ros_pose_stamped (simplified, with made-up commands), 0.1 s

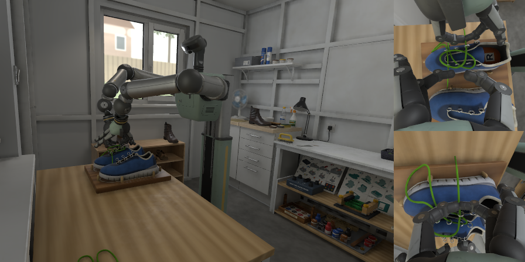R 518 -22 896, -25 20 -95, -97 -11 23, 0, tips 0 -8 129, 23 78 145, 0 4 130, -23 80 145. L 539 57 936, -5 -53 -84, -99 11 -1, 15, tips 0 17 129, 23 -99 132, 0 -15 131, -23 -103 129. Base. Camera 821 1224 1216, -53 -83 -17, -85 53 5
right_pose: {position: {x: 0.5178, y: -0.0216, z: 0.8957}, orientation: {x: 0.728, y: -0.666, z: -0.160, w: 0.012}}
right_gripper: {position: 0.0000}
right_thumb: {thumb_x: 0.0000, thumb_y: -0.0078, thumb_z: 0.1288}
right_index: {index_x: 0.0230, index_y: 0.0780, index_z: 0.1449}
right_middle: {middle_x: 0.0000, middle_y: 0.0043, middle_z: 0.1302}
right_ring: {ring_x: -0.0230, ring_y: 0.0798, ring_z: 0.1447}
left_pose: {position: {x: 0.5391, y: 0.0574, z: 0.9362}, orientation: {x: 0.638, y: -0.717, z: 0.190, w: 0.204}}
left_gripper: {position: 0.0151}
left_thumb: {thumb_x: 0.0000, thumb_y: 0.0173, thumb_z: 0.1289}
left_index: {index_x: 0.0230, index_y: -0.0990, index_z: 0.1323}
left_middle: {middle_x: 0.0000, middle_y: -0.0154, middle_z: 0.1308}
left_ring: {ring_x: -0.0230, ring_y: -0.1026, ring_z: 0.1288}
base: {forward: 0.0000, left: 0.0000, turn_left: 0.000}

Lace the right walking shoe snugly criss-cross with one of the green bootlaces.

right_pose: {position: {x: 0.5179, y: -0.0215, z: 0.8958}, orientation: {x: 0.728, y: -0.666, z: -0.160, w: 0.013}}
right_thumb: {thumb_x: 0.0000, thumb_y: 0.0006, thumb_z: 0.1234}
right_index: {index_x: 0.0230, index_y: 0.0781, index_z: 0.1448}
right_middle: {middle_x: 0.0000, middle_y: -0.0090, middle_z: 0.1210}
right_ring: {ring_x: -0.0230, ring_y: 0.0800, ring_z: 0.1444}
left_pose: {position: {x: 0.5401, y: 0.0577, z: 0.9381}, orientation: {x: 0.643, y: -0.715, z: 0.187, w: 0.199}}
left_thumb: {thumb_x: 0.0000, thumb_y: 0.0171, thumb_z: 0.1284}
left_index: {index_x: 0.0230, index_y: -0.1031, index_z: 0.1284}
left_middle: {middle_x: 0.0000, middle_y: -0.0156, middle_z: 0.1308}
left_ring: {ring_x: -0.0230, ring_y: -0.1026, ring_z: 0.1287}
